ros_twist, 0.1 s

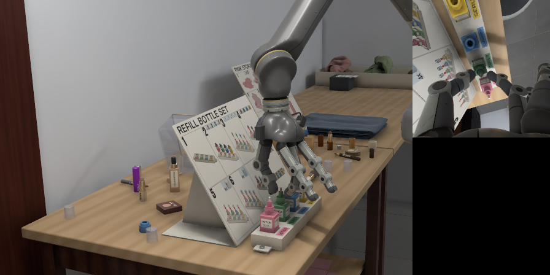R 383 411 109, -7 3 -100, -93 36 7, 24, tips 0 -25 176, 30 120 161, 0 22 178, -30 116 165. Base. Camera -64 1630 543, 45 -86 -24, -89 -46 -3

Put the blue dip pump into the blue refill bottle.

twist: {linear: {x: 0.025, y: -0.076, z: 0.097}, angular: {x: 0.00, y: 0.00, z: -0.26}}
gripper: {position: 0.024}
thumb: {thumb_x: 0.000, thumb_y: 0.000, thumb_z: 0.000}
index: {index_x: 0.000, index_y: 0.010, index_z: -0.002}
middle: {middle_x: 0.000, middle_y: 0.000, middle_z: 0.000}
ring: {ring_x: 0.000, ring_y: 0.024, ring_z: -0.022}
cmd_vel: {linear: {x: 0.000, y: 0.000}, angular: {z: 0.00}}
